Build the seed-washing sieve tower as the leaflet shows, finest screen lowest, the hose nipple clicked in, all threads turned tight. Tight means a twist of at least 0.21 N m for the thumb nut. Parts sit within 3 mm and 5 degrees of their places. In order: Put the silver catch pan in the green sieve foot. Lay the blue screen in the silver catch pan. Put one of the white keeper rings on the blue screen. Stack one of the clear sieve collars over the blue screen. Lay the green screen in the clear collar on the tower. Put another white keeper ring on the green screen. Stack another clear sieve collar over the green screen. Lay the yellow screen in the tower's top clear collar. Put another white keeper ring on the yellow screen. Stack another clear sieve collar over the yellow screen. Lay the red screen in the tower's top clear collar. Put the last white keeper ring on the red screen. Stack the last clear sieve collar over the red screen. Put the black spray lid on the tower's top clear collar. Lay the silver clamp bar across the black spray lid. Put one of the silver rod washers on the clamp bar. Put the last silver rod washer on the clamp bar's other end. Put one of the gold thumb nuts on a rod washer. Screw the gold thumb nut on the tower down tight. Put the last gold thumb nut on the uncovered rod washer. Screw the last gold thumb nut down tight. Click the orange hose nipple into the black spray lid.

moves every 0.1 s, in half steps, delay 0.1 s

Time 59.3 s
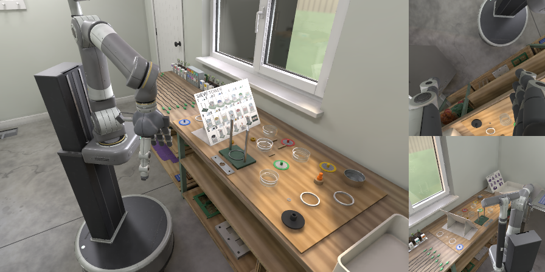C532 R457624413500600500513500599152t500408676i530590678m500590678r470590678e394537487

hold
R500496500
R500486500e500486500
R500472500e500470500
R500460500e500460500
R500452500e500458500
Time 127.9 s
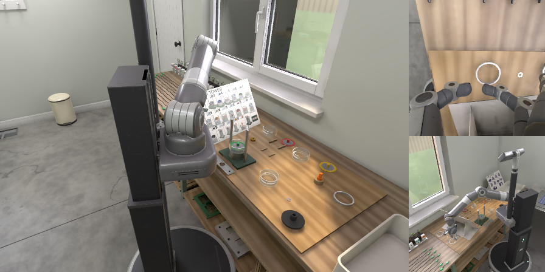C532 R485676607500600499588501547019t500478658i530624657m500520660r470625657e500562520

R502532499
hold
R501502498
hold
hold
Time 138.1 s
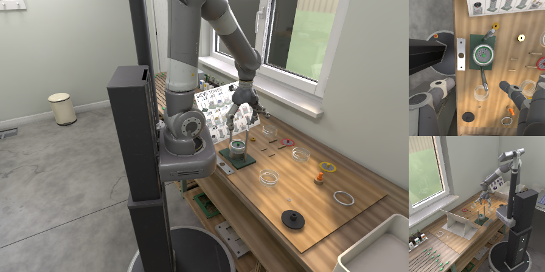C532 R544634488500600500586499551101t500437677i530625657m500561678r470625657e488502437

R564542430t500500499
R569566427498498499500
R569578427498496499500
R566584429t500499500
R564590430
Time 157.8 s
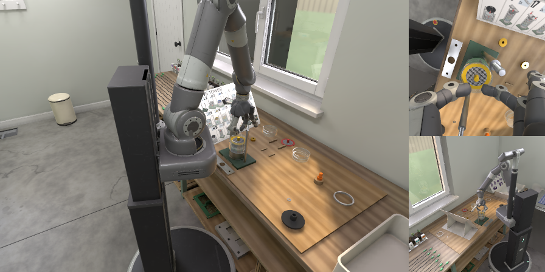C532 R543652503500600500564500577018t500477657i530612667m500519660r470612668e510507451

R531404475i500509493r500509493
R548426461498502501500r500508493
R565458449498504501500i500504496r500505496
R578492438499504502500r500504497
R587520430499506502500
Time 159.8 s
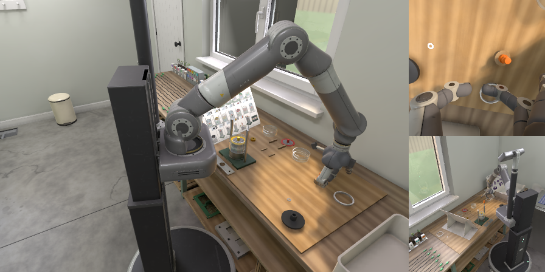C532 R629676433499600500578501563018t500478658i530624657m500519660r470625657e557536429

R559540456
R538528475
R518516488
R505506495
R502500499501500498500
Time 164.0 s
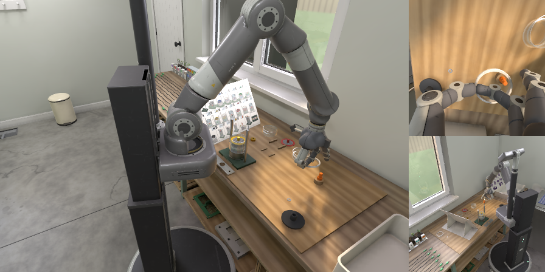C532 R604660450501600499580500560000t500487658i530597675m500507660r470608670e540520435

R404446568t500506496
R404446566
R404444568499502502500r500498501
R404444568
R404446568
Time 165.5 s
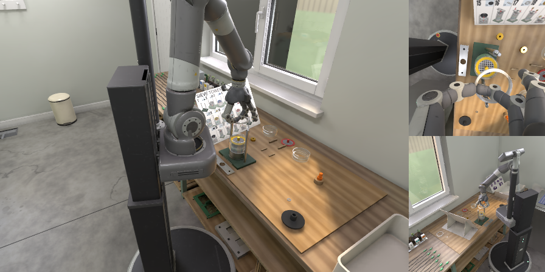C532 R536640497500600499582500558000t500487658i530595676m500507660r470600675e490502440

R499596502
R500568500
R500542500
R500518500
R501506498t500505497i500499500r500499500
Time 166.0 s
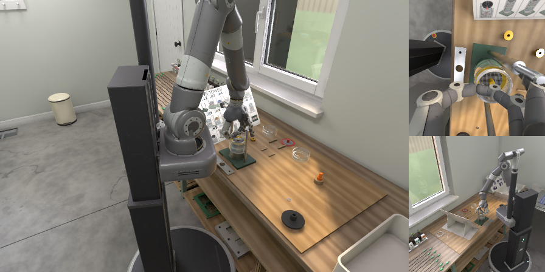C532 R535659498499600499582501557000t500487658i530595676m500507660r470598675e509507451

Rt500504498m500495497
Rt500503498i500503499m500496498r500501499
Ri500505498r500502498
R502504501i500506497r500503498
R502506501i500504498r500503498
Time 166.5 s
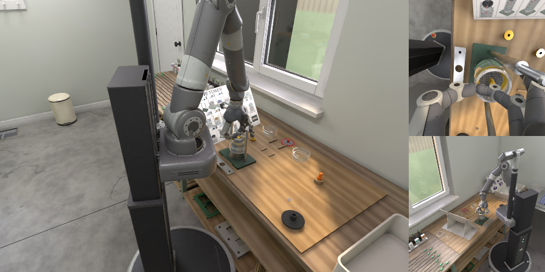C532 R535659498500600500582500558000t500487658i530598675m500508660r470598675e509507452

R499508502i500504498r500503499
R500510500r500503499
R500510500
R500506500t500502499m500496498
R500502500t500501500i500499500m500499500r500499500
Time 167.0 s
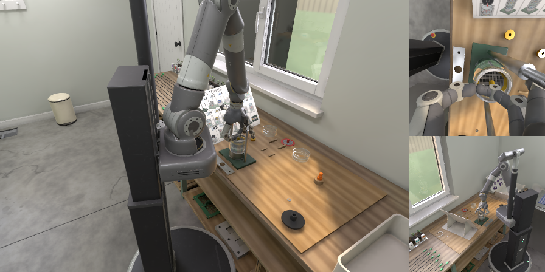C532 R536662498500600500582500558000t500487658i530602673m500508660r470602673e511508453

Rt500499500m500501500
Rt500495500i500506497m500507500r500506497
Rt500493500i500515491m500510500r500514492
Ri500518488r500516490
Ri500515489r500513490
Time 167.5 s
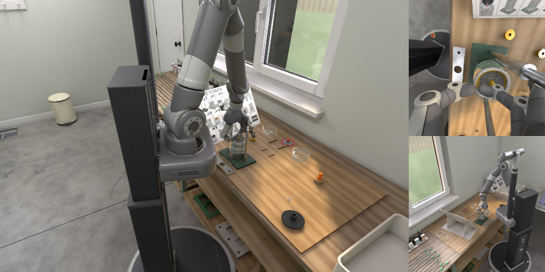C532 R536662498500600500582500558008t500483658i530610668m500514660r470611668e511508453

Ri500510492r500510492
Ri500506495r500507494
Ri500504497r500505496
hold
hold
R500486500
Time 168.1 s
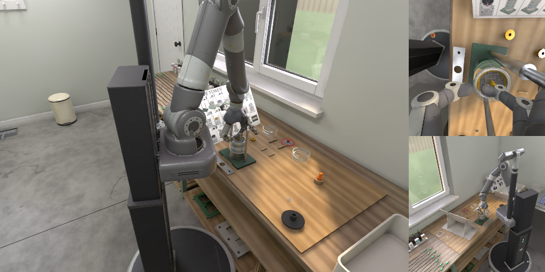C532 R536662498500600500582500558014t500480658i530625657m500517660r470624657e511508453

R502470501t500496500m500504500
R508454508500498500500t500488500m500512500
R520444520500496500500t500482503m500520505
R539456539500494500500t500480512m500526518
R557476558499490502500t500473517m500523515
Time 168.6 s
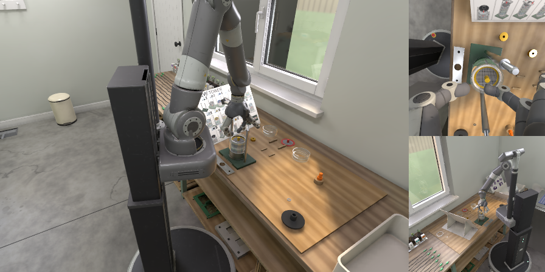C532 R537654499500600500581500558026t500474658i530625657m500524660r470625657e505505449

R575500576499484502500t500471514m500527511
R585516586500478500500
R587524587501476498500
R587526587501474498500
R586528589501472498500t500499499
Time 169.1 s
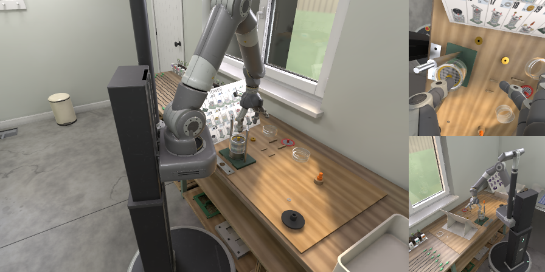C532 R558652520499600499570501571101t500436677i530625657m500561678r470625657e523514460

R586530589502472499500
R589528587502474499500t500499500
R589528587502474499500
R586530589502476499500
R583536586502480499500
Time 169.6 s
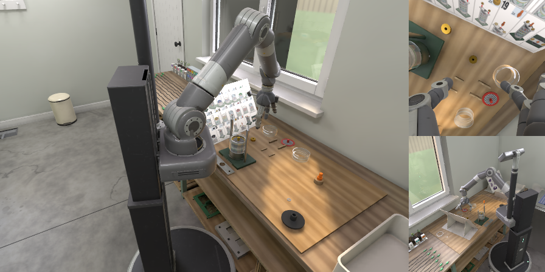C532 R582660544499600499550501587103t500436676i530625657m500562678r470625657e542534475

R572542573501484496500
R557548558501490496500
R534542536503494497500
R515532514
R503516503
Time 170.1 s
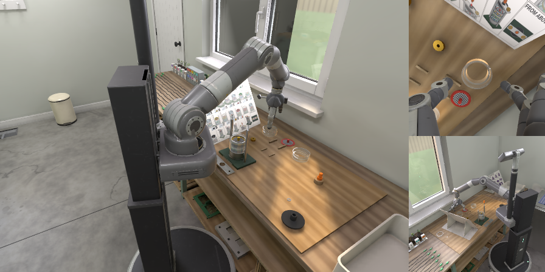C532 R599671562499600499538501593103t500436676i530625657m500562678r470625657e551558488

hold
hold
hold
R497516497
R495532497
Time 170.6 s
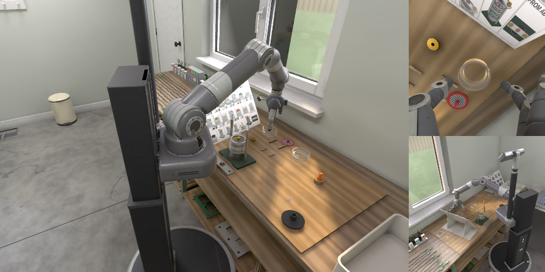C532 R599673563500600500538500593103t500436676i530625657m500562678r470625657e551559489

R495540497
R497536497
R499530498
R500520500
hold
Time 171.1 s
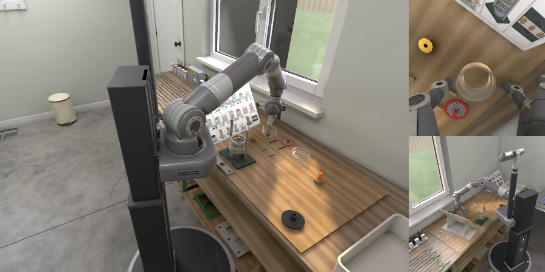C532 R598683562500600500538500593103t500436676i530625657m500562678r470625657e552564490

R501502498
Rt500504500m500496500
Rt500512500m500488500
Rm500488500
Rm500488500
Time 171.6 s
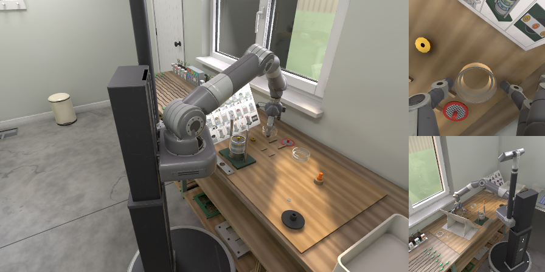C532 R598684562500600500538500593101t500437676i530625657m500561678r470625657e553564490

Rt500501500m500495500
Rt500493500m500499500
Rt500499500i500498501m500491499r500498501
Rt500506500i500495505m500483498r500495505
Rt500514499i500493506m500476496r500492506
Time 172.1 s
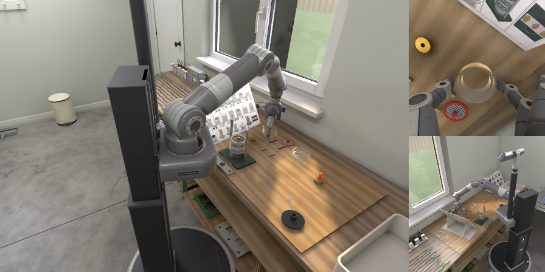C532 R598684562500600500538500593082t500442676i530623658m500548678r470623659e553564490

Ri500492506m500480497r500492506
Rt500516499i500492506m500479497r500492506
Ri500492506r500492505
Ri500492505r500492505
R500496500i500492505m500478496r500492505
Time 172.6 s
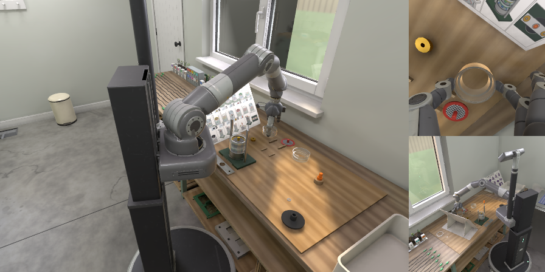C532 R598684562500600500538500593079t500443676i530612667m500546678r470611667e553564490

R500484500i500492505r500492505
R497470497i500492505r500492505
R482448481i500492505r500492504
R466430464i500494503r500492504
R446420445499502502500e477404446
